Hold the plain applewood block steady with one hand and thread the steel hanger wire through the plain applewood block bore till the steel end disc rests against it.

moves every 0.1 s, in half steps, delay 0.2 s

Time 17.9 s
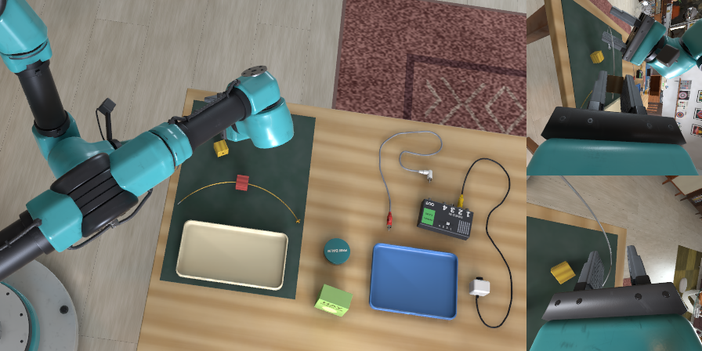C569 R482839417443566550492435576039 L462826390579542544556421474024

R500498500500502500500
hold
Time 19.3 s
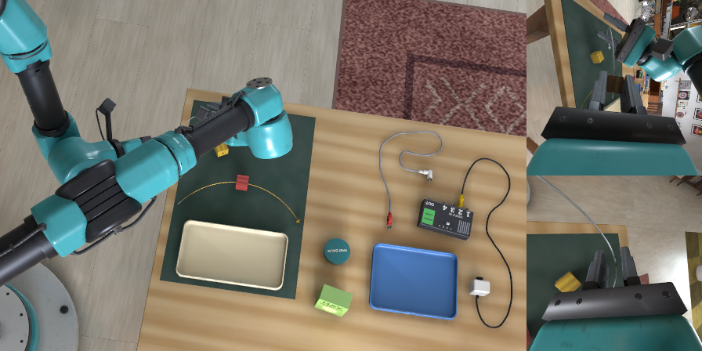C569 R482842418442562554510440580023 L462826390579542544556421474024

R500498500500500500496
R500500500500500500496
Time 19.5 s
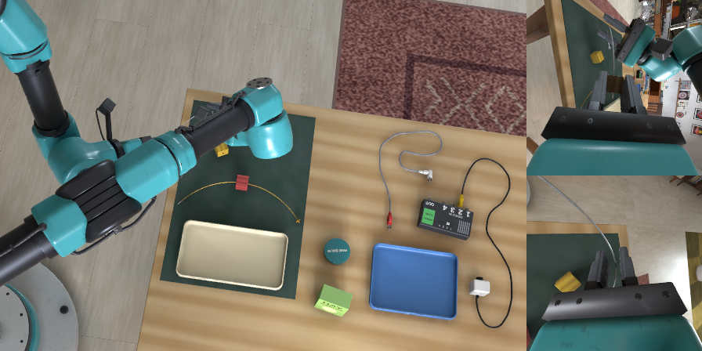C569 R482842418442562554510440580017 L462826390579542544556421474024

R500500500500500500496
R500500500500500500497
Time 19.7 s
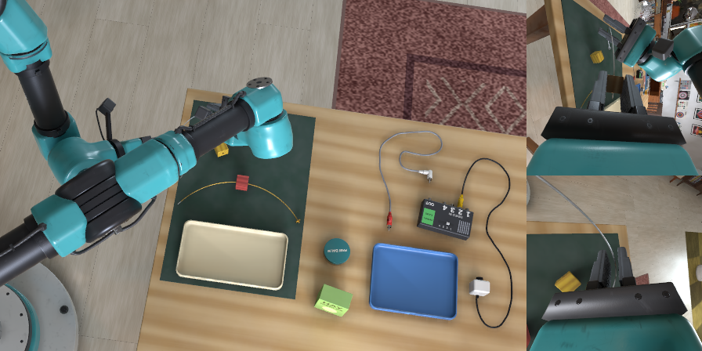C569 R482842418442562554510440580015 L462826390579542544556421474024

R500500500500500500497
hold
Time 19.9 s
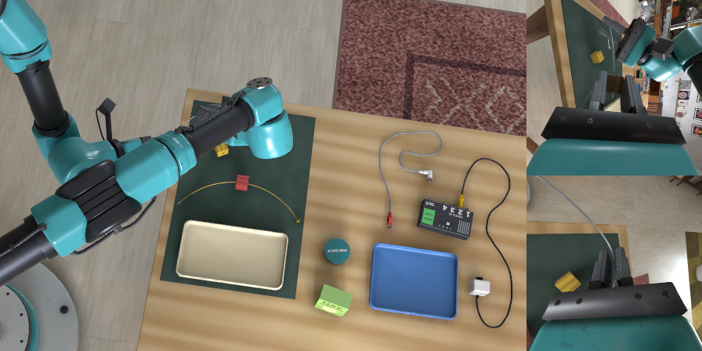C569 R482842418442562554510440580009 L462826390579542544556421474024

R500500500500500500497
hold
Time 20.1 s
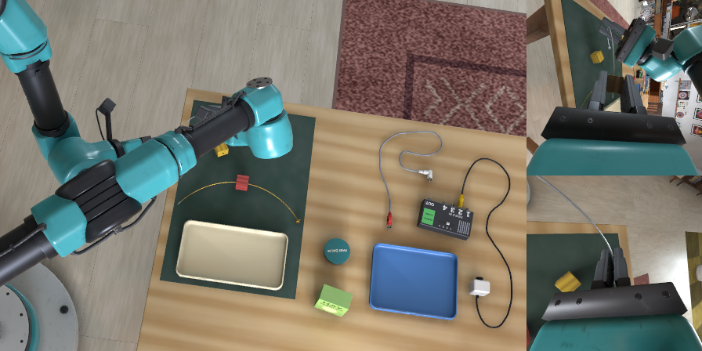C569 R482842418442562554511440580006 L462826390579542544556421474024

hold
R498500499501498498500
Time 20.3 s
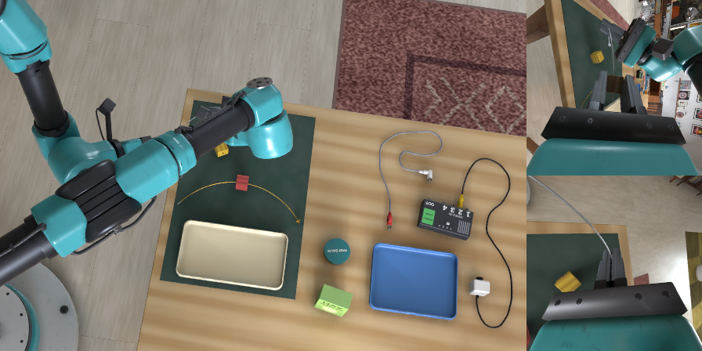C569 R482842418442562554511440580000 L462826390579542544556421474024

R489496496504488497500 L500504500
R478490490505476496500 L500506500
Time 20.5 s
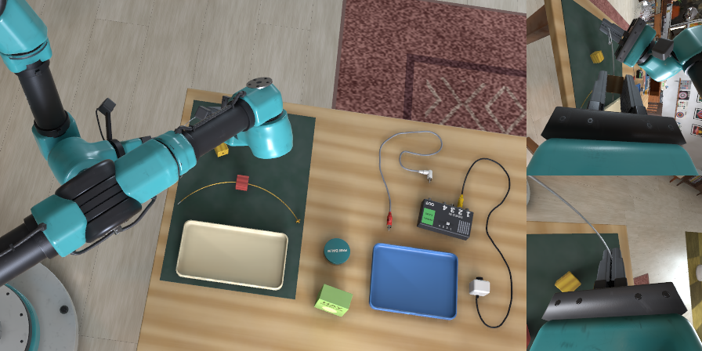C569 R482842418442562554510440580000 L462826390579542544556421474024

R473488487507470495500 L500510500
R472490484507470495500 L498512499497502501500
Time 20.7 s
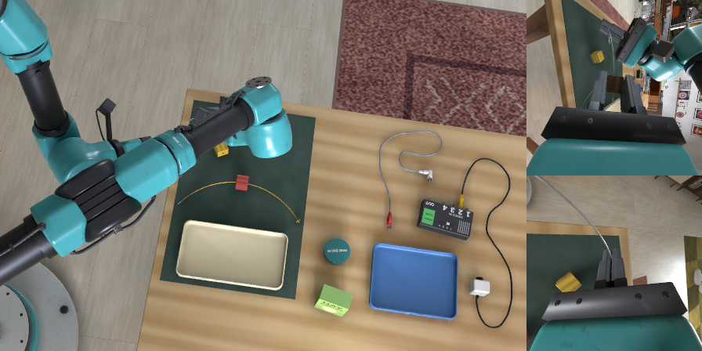C569 R480841417440561551505439579000 L462826390579542544556421474024

R469494481507468495500 L497514501
R469496478507466495500 L497516501497500501500
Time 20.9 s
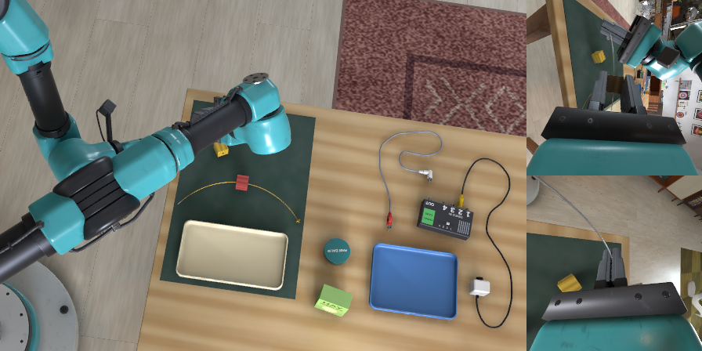C569 R477840415436561546494437577000 L462828390579542544556421474024

R472500476509468496500 L498518499497500501500
R472502476509470496500 L498518499496500503500
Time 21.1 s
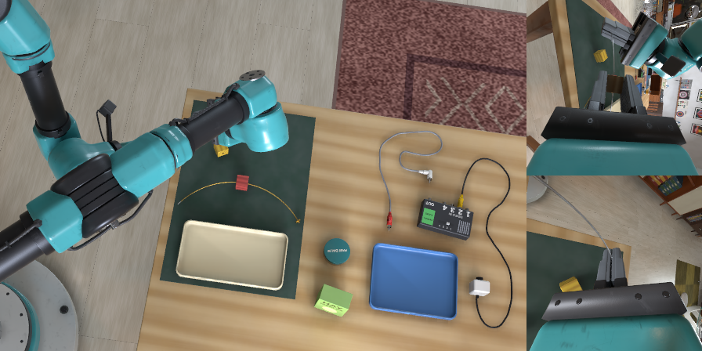C569 R474839413432562540484435574000 L461829390580543543556421475024

R475502475509470496500 L500516500
R476500473509470496500 L500516500497502501500
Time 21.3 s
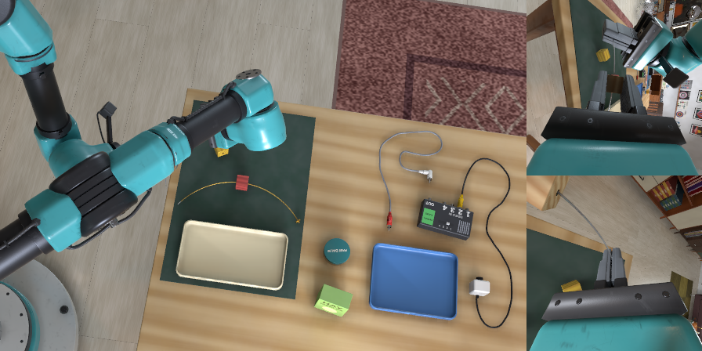C569 R471840410428561534474432569000 L461831390579544542556421476024

R475502470509472496500 L498516499497502501500
R478500470511472497500 L498514499
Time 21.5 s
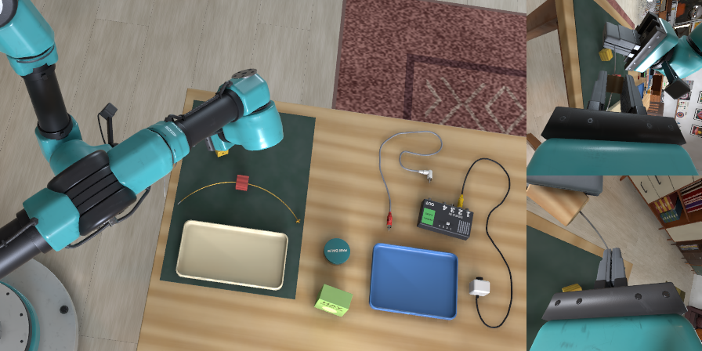C569 R468840408426561528466430563000 L461833390579545542557421477024

R481498469512472495500 L498510499499500502500
R483500472511476497500 L500508500
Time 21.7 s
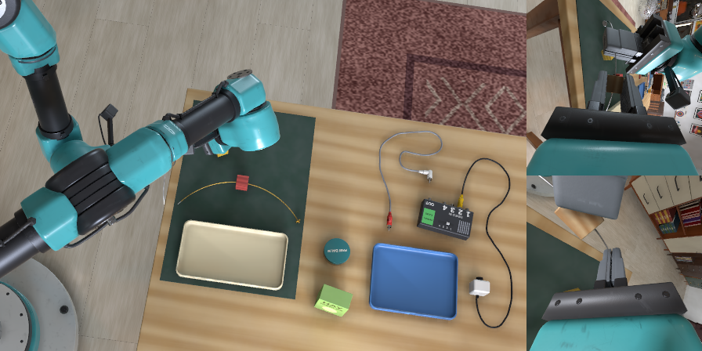C569 R465840404424561522458428556000 L461834390579545541557421477024

R491498483507486499500
L500504500
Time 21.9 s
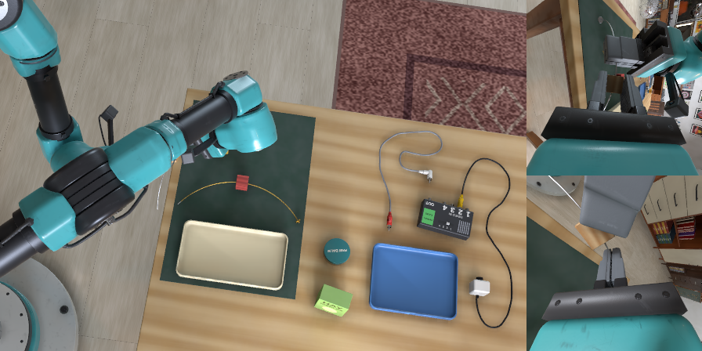C569 R464840402424562518453427550000 L461835390579546541557421477024

hold
hold
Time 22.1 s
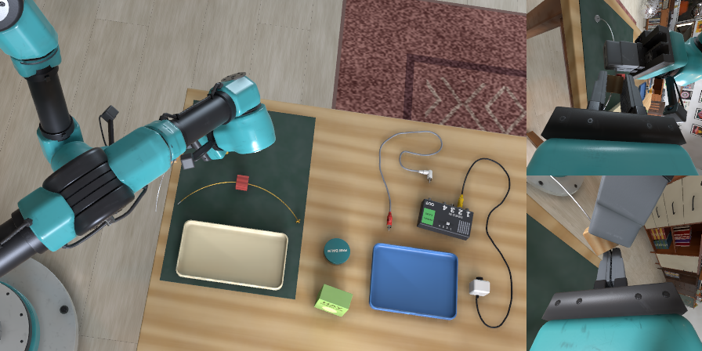C569 R463839400423561516450426545000 L461836390579546541557421477024

R500500500 L500500500
hold
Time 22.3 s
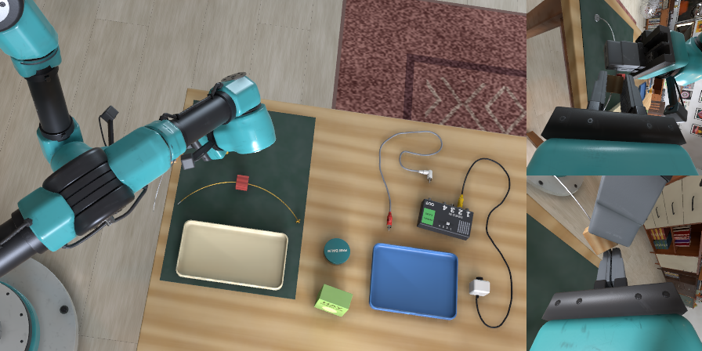C569 R463840400423561516450426545000 L461836390579546541557421477024

hold
hold
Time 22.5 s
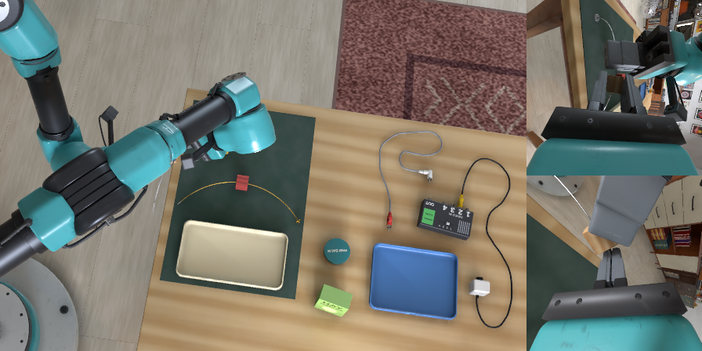C569 R463840400423561516450426545000 L461836390579546541557421477024

R500500500500500500516
hold
hold
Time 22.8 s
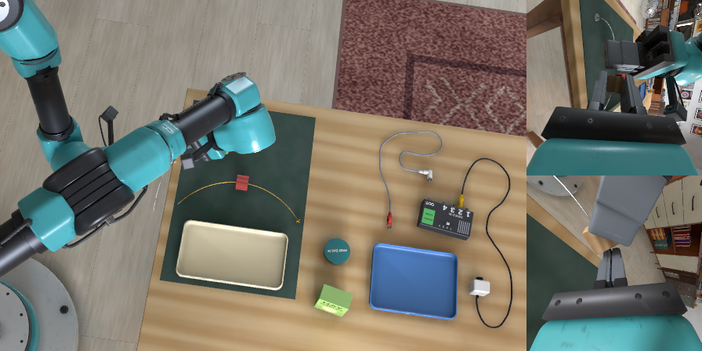C569 R463840400423561516450426545000 L461836390579546541557421477024

hold
R507494499500500500510
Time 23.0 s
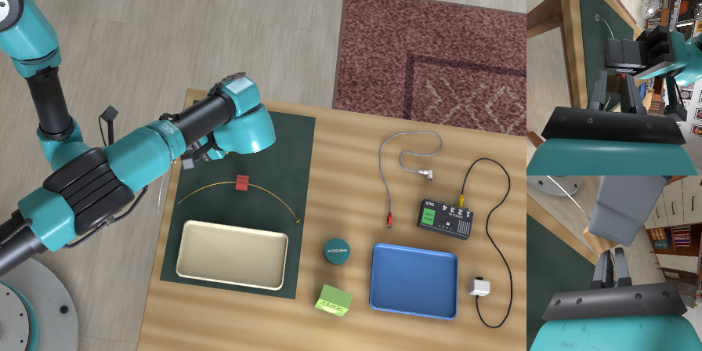C569 R463840400423561516450426545013 L461836390579546541557421477024

R526480498
R538472494494508503507
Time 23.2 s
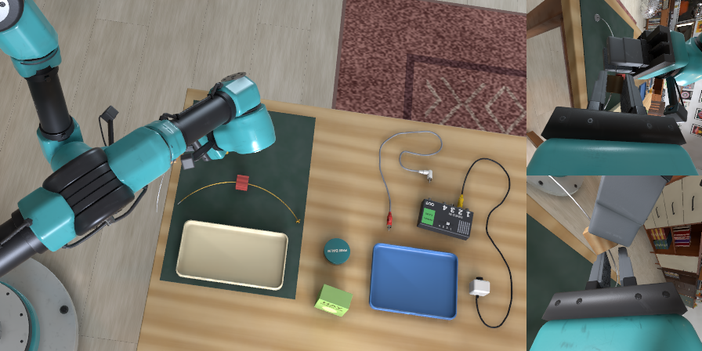C569 R463840400423561516450426545017 L461836390579546541557421477024

R533472482483524514500
R527476472474538522500
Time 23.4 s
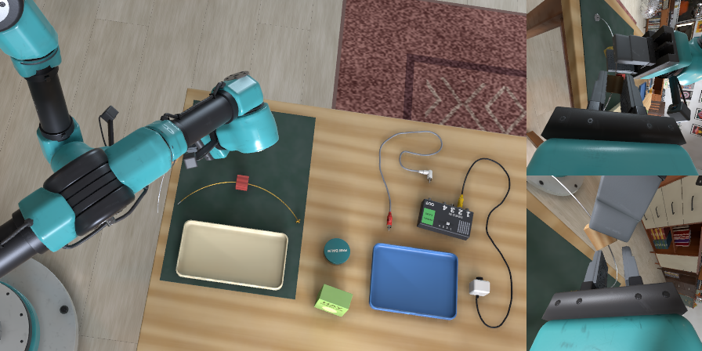C569 R464838400423561516450426545027 L461836390579546541557421477024

R522478464469546526500
R518480464468550528504
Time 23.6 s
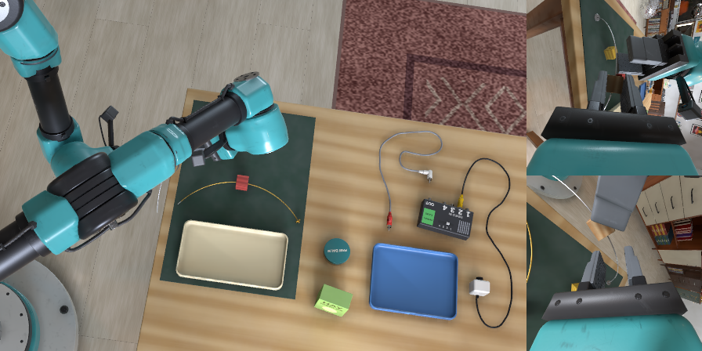C569 R469834398422559519457427553032 L461836390579546541557421477024

R518482464467552527500
R514486462467550527500
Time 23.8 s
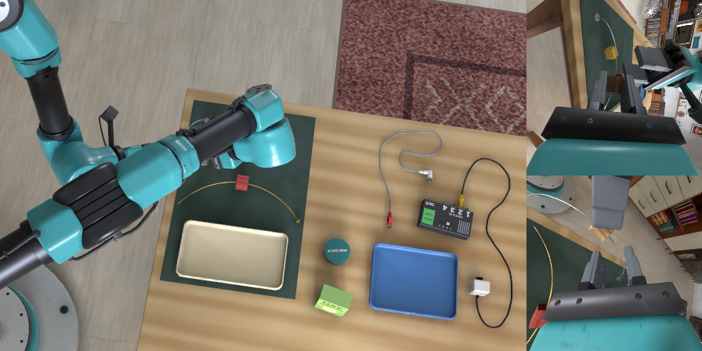C569 R472832394420554526475430567032 L461836390579546541557421477024

R507492463468550528500
R500496463467552530500
